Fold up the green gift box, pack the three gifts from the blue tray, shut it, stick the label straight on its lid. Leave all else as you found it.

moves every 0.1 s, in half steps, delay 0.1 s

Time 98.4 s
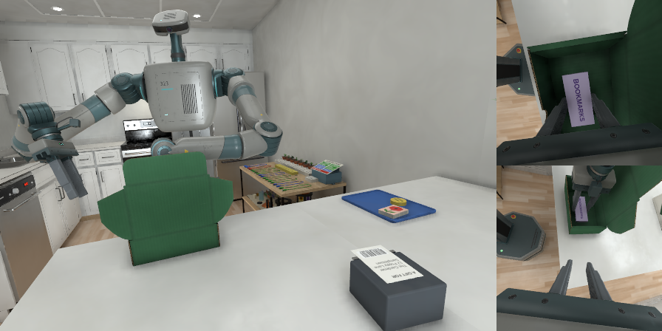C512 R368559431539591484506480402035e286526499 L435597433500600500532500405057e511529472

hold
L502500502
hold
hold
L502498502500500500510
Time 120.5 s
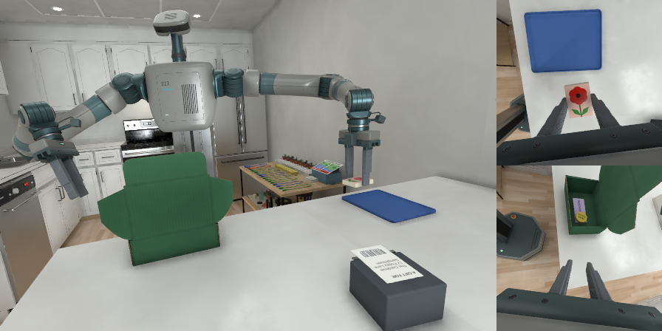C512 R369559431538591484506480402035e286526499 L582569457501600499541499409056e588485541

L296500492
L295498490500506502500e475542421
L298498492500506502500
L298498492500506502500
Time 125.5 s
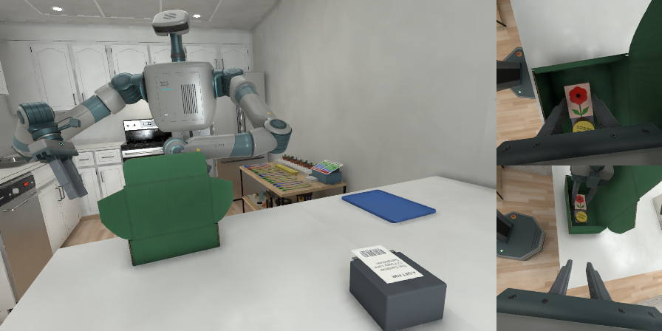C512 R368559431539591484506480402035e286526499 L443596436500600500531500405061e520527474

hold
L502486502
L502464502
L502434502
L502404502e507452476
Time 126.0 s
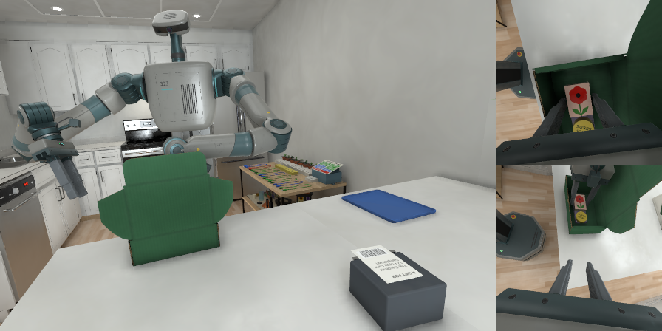C512 R368559431539591484506480402035e286526499 L443595436500600500531500405065e520526473

L502382502
L502368504
L502384504
L502420504
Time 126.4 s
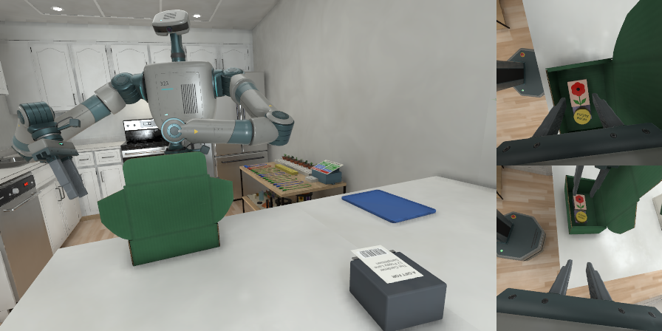C512 R368559431539591484506480402035e286526499 L443579436500600500531500405065e521519470

hold
hold
hold
hold
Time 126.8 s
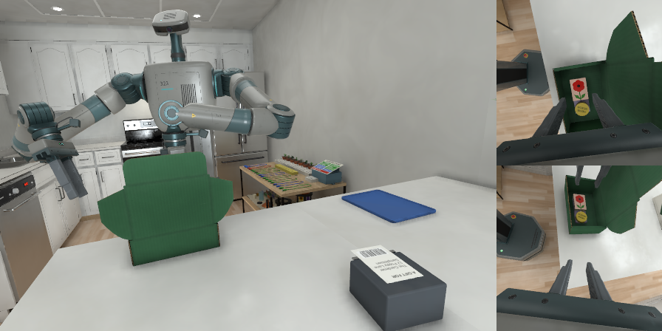C512 R368559431539591484506480402035e286526499 L443570436500600500531500405065e522514468

hold
R508450488508500496510 L494460546497508520480
R515402471518500491500 L487422585492516542500
R520358455523498487500 L488380607489524565500
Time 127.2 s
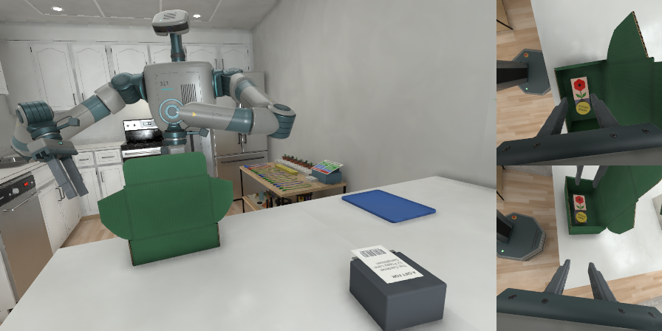C512 R368556430540591485506481402045e287526498 L442567438496600500530501405045e522514468

R528340453527498487500 L494354594485528577500
R528334451529498485500e548408390 L504338548485530585500
R524342453527498485500e534386403 L510334502485532585500
R515382465522498489500e517400431 L511372480489524565500
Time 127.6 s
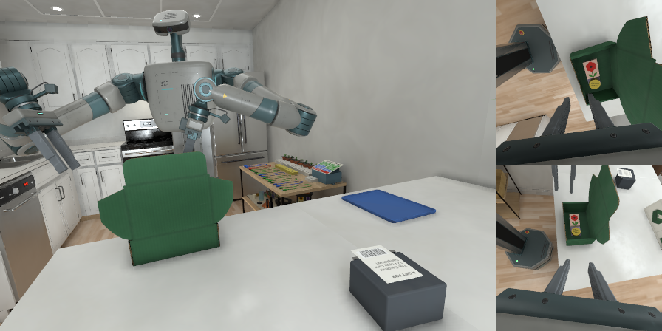C512 R372533422546589498506495400045e293517483 L442546451458591496515503401045e542514479

R507428480 L509418480
hold
R498488500 L500484498498502508500
hold
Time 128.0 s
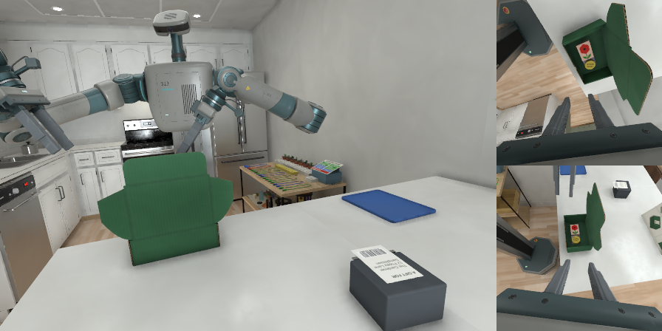C512 R373522418550587505506502400045e295504475 L443534448439579497506501400045e552513487

L500498502
hold
hold
hold
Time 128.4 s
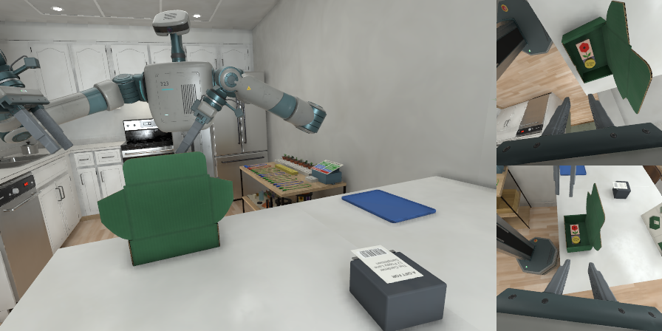C512 R373521418550587505506502400045e295504475 L443533448438579497506501400045e552514488

hold
R502498504 L498500504
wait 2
R502498502
hold
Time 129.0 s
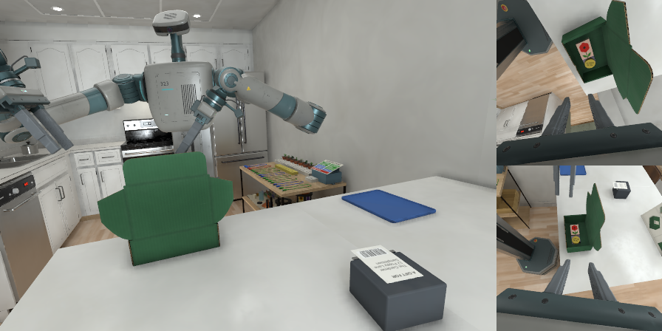C512 R374522418550587505506502400045e295504475 L442534448438579497506501400045e552514488

hold
B498500505
B494499518
B487498537
L504498506500500500500 B482497553
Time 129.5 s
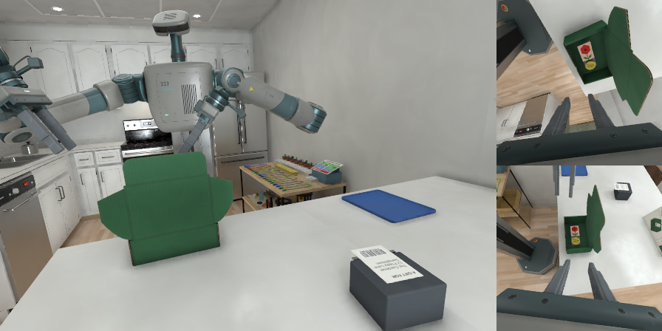C512 R378522417550586507510502400045e297504473 L446534449439579496509502400045e554514491

B478496561
B478496562
B480496556
B486497542
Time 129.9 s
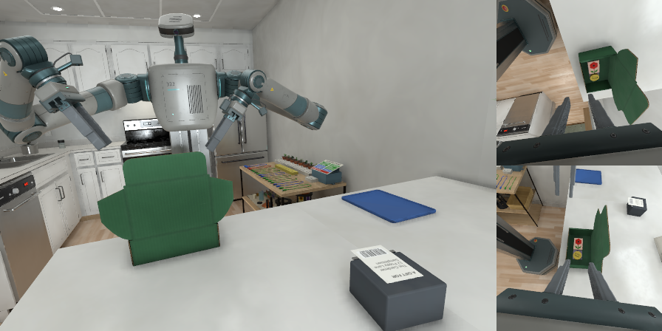C512 R403521422548587515527502404045e312504462 L465534465440579485526501403045e563514522

B493498522
hold
hold
hold
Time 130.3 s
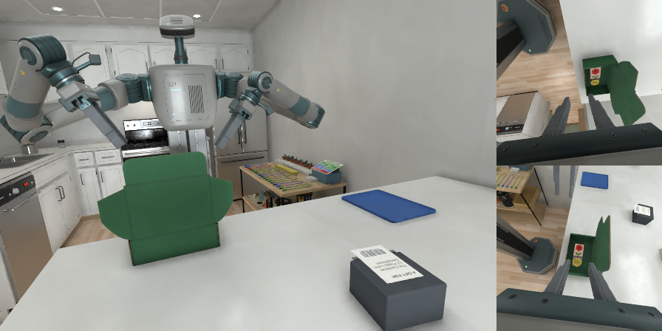C512 R411522423547587518532502405045e321504457 L470534469441579482532502405045e565514536

hold
hold
hold
hold
